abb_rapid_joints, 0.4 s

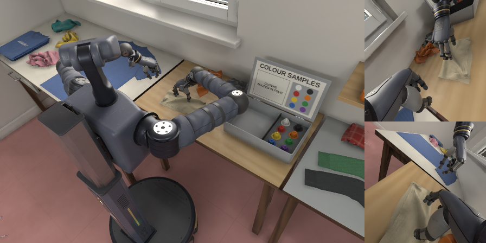R joints 82 21 -97 89 98 -45 -25, 496 64 45, 0 1 -100, 4 100 1, 71, tips 15 4 124, 24 90 126, 7 90 125, -10 40 66, -21 39 59. L joints 58 72 -61 114 82 -54 -1, 499 272 103, 1 -1 -100, -76 65 -2, 9, tips 15 -30 124, 15 -64 125, 6 -44 74, -10 -40 66, -21 -39 59. Torso joints 600. Base. Camera -259 -649 1006, 47 47 -75, 61 -79 -11
T_ROB_R: MoveAbsJ [82.0,20.6,-97.1,89.3,97.9,-44.8,-25.4], vmax, fine, tool0;
T_ROB_R: g_MoveTo 71.1;
T_ROB_R: Set_thumb [15.3,3.9,124.2];
T_ROB_R: Set_index [23.7,90.1,125.5];
T_ROB_R: Set_middle [6.5,89.9,125.2];
T_ROB_R: Set_ring [-10.1,39.9,66.0];
T_ROB_R: Set_little [-21.2,39.3,59.4];
T_ROB_L: MoveAbsJ [57.9,72.3,-60.9,114.3,81.6,-54.3,-1.1], vmax, fine, tool0;
T_ROB_L: g_MoveTo 9.0;
T_ROB_L: Set_thumb [14.7,-29.8,124.3];
T_ROB_L: Set_index [15.3,-63.5,125.2];
T_ROB_L: Set_middle [6.4,-44.1,74.4];
T_ROB_L: Set_ring [-9.9,-39.7,65.7];
T_ROB_L: Set_little [-21.5,-39.3,59.4];
Set_torso [600.5];
Set_base [0.0,0.0,0.0];

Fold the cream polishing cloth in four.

T_ROB_R: MoveAbsJ [81.1,20.3,-97.0,88.7,98.1,-44.8,-27.0], vmax, fine, tool0;
T_ROB_R: g_MoveTo 69.9;
T_ROB_R: Set_thumb [15.5,3.7,124.1];
T_ROB_R: Set_index [23.6,89.9,125.5];
T_ROB_R: Set_middle [6.5,89.6,125.2];
T_ROB_R: Set_ring [-10.2,39.9,66.0];
T_ROB_R: Set_little [-21.7,39.3,59.0];
T_ROB_L: Set_thumb [14.8,-30.1,124.3];
T_ROB_L: Set_index [15.2,-64.0,125.2];
T_ROB_L: Set_middle [6.3,-44.0,74.4];
T_ROB_L: Set_ring [-9.9,-39.7,65.8];
T_ROB_L: Set_little [-20.8,-39.3,58.7];
